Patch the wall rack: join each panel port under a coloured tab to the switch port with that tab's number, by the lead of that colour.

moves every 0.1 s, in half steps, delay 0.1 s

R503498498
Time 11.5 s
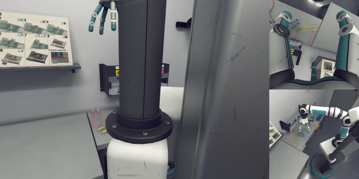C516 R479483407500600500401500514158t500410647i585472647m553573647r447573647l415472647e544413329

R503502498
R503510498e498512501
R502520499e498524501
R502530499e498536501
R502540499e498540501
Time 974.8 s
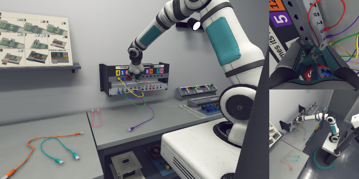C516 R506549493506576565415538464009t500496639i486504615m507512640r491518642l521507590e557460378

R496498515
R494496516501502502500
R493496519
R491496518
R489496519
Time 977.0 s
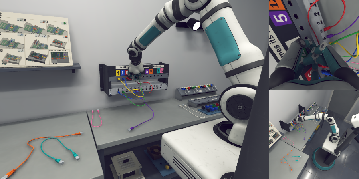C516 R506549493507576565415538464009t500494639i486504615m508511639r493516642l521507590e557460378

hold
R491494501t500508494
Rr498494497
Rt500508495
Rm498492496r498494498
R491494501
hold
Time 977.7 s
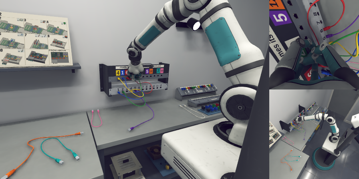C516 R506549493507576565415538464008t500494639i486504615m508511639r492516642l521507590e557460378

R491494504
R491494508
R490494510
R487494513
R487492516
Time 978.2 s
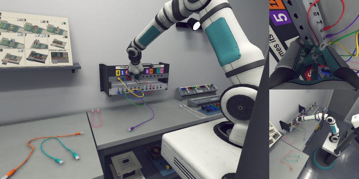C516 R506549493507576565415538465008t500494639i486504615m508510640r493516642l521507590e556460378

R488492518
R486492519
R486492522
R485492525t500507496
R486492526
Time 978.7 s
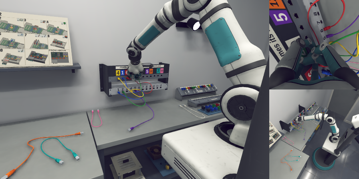C516 R505549493507576564415538464008t500493639i486504615m508510640r494516641l521507590e556461379

R487494528
R487494528
hold
R485494527504500502500
hold
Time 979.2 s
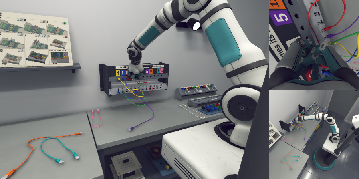C516 R506549494507576564415538464008t500494639i486504615m509510640r495516641l521507590e556461379

hold
hold
R489494522
R491494518
R495494513501500502500
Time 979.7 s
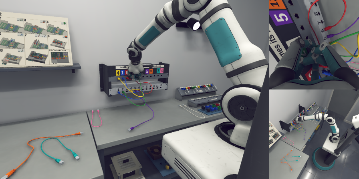C516 R506549494507576565415538464008t500494639i486504615m509510640r496516640l521507590e556461379

R496494508
R498496504
R500496500
R502496496500500500500
R504496492
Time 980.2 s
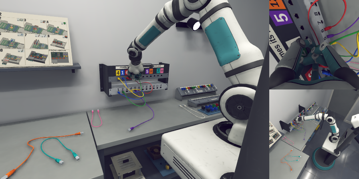C516 R506549494506576565415538464008t500494640i486504615m509510640r495516641l521507590e557460378

R507496488500502500500m498492496r497494498
R507496486
R508496487t500506497m499492497r499494498
hold
hold
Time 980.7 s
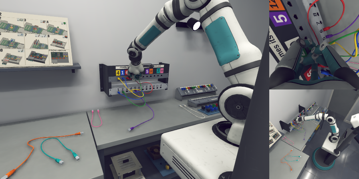C516 R506549493507576565415538465008t500494640i486504615m507510640r491516643l521507590e558459377

hold
hold
Rt500494499m504505500r502493500
Rt500489503r500492500
Rt500489502m506509503r499491500
Rt500489502m502505504r499491500
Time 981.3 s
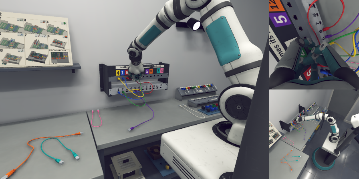C516 R506549492507576565415538465013t500489641i486504615m509512640r490516645l521507590e558459376

Rt500491501m500501503
Rt500497499r500491499
Rt500501498m498498500r501491499
Rr501491498
Rr502491496
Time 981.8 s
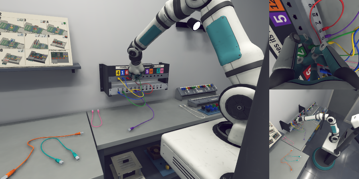C516 R506549491507576565415538464021t500479642i486504615m511515644r490513648l521507590e558459376

Rt500500501r501494496
Rt500499501r499497497
Rt500499501r499498498
Rt500499501r499498497
Rt500498502r500496497
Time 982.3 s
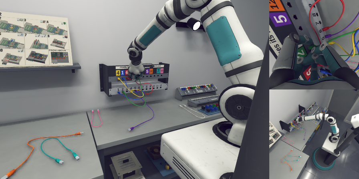C516 R506549491507576565415538465021t500480642i486504615m511514644r490515647l521507590e558459376

Rt500498502r501494497
Rt500498502r503492497
Rr502492498
R506488494499500498500r501493500
R509478489496500498500r501492499
R512470482494500499500r502491499
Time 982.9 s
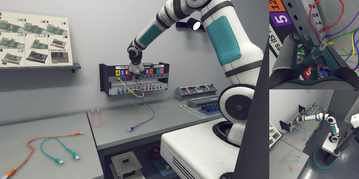C516 R507548491508576564415539464023t500477645i486504615m511514644r489515648l521507590e558459376

R516468474493500500500r503490496
R527474455486500505500r503493495
R537478436480500509500m500499501r501502499
R545484424475502512500t500501500m499499502r499506501
R547486420472502516500r498507502
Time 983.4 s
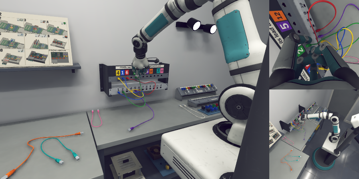C516 R512542481505582557414533460018t500477645i486504615m510514644r492506644l521507590e565454368

R547488420472502519500t500501500
R547488420472504519500t500501500
R547490420472504519500m500500501
R545490424474504518500
R530492451482504512500
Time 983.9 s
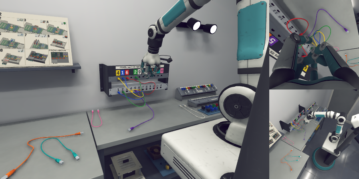C516 R524539458490594533409506458020t500478645i486504615m510514647r490513646l521507590e577449354

R512496482
hold
hold
hold
hold
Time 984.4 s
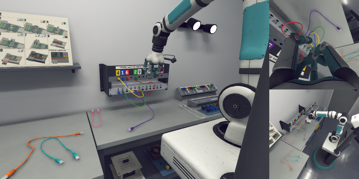C516 R527539453488595528409500459020t500478645i486504615m510514647r490513646l521507590e579449350

R468504466493522507500t500513488i536489532m496494488r505494487l467489551
R432508435486546515500t500510489i597469533m497496487r503497487l405468561
R415508420485556520500t500503491i617463514m502502492r498503493l369457534
R416508422484558523500t500494496i592471491m504504494r496506495
R416510422483558521500t500494498i546485481m504505496
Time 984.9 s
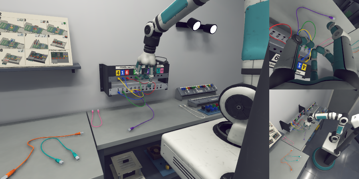C516 R512541440485596524401487490012t500486634i580474650m508511636r492511635l425475651e579448348

R417510424482556520500i516495488m502503497l480494486
R417510424481556518500i508497493l492498493
R415512425480558516500i506498495l496499496
R416518429482558512500
R419528434482556510500
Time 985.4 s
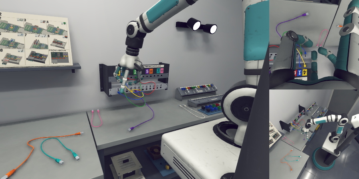C516 R489544420482597517414476545021t500481633i605466636m511515633r489515633l389464631e576449348

R424536441485554506500i504499497l497499497
R426542448484552501500i504499497l498499498
R427548453483550497500i504499496
R428550454483550497500i504499496l497499497
R429550456485550496500
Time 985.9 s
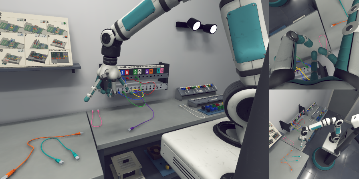C516 R469556405488599511446485583022t500481633i609465632m511515633r489515633l390464632e561452354

R431548455487550492500
R431550455489550491500
R431550455490550492500
R431550455490550492500
R431550455492550491500
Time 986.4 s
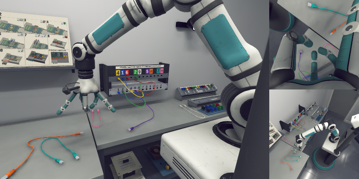C516 R450569393500600503489497599022t500481633i610465632m511515633r489515633l389464631e539462359

R429550456492550488500
R429550456494550487500
R431550455494550487500
R435546457495548489500
R460528474496530493500
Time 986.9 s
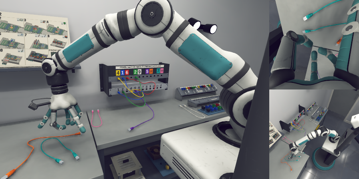C516 R430584381511599494535502594022t500481633i610465632m511515633r489515633l389464631e517480360

R489508491499510498500
R504496499
hold
Ri506498494l494498494
Ri498500502l502500501
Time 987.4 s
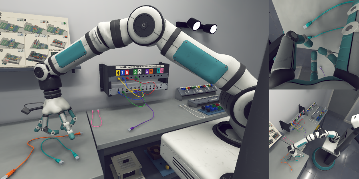C516 R427586378513599492543502590022t500481633i610465632m511515633r489515633l389464631e512487360

Ri495501504l515505511
Ri494502505l517506513
Rl518506512
Rl519506510
Ri503499498l520506509
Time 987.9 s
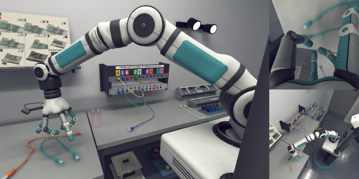C516 R427586378513599492543502590022t500481633i602467638m511515633r489515633l405469643e512487360

Rl520506508
Ri503499498l520507506
Ri499500500l521507504
Rl521507503
Ri500500499l521507501
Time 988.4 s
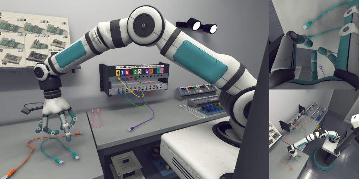C516 R427586378513599492543502590022t500481633i603467638m511515633r489515633l436479653e512487360

Ri505499496l521507500
Ri507498495l521507498
Ri502499499l520506497
Ri493502505l520506495
Ri481506511l519506494
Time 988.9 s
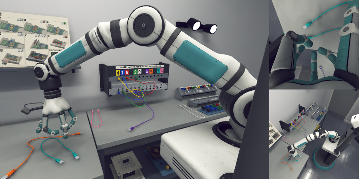C516 R427586378513599492543502590022t500481633i603467638m511515633r489515633l466489652e512487360

Ri481506511l519506493
Ri481506509l518506491
Ri480506507l517506490
Ri479507506l516506489
Ri479507505l515505488
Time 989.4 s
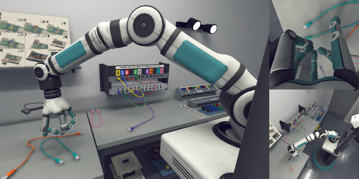C516 R427586378513599492543502590021t500481633i570477654m511515633r489515633l494498640e512487360

Ri479507503l515505487
Ri479507501l514504486
Ri479507500l513504485
Ri479507498l511504485
R502500499i479507497l508503486
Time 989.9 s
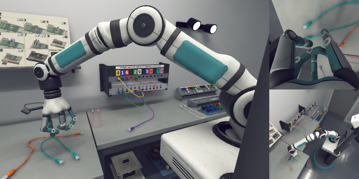C516 R427586378513599492543502590022t500481633i538488658m511516633r489515633l515504620e512487360

R502518499499500498500i479507495l505502489
R500538500498500494500i479507494l503501491
R500550500499500491500i482506493l501500492
R500546500499500491500i486504494l500500493
R502528499l500500494
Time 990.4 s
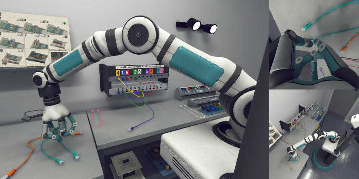C516 R427595378518598491543500590022t500481633i508497650m511516633r489515633l521507604e508493361

Ri493502496l499500494
Ri495502496l499500494
Rl499500494
Ri496501496l499500496
Ri496501496
Ri496502495
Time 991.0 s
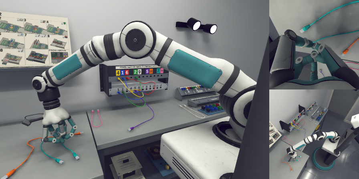C516 R427597378519598491543500590022t500481633i498501643m511516633r489515633l520507594e507496362

Ri496502495
Ri496502495
Ri495501494
Ri495501494
Ri496501494
Ri496502494
Ri497502494
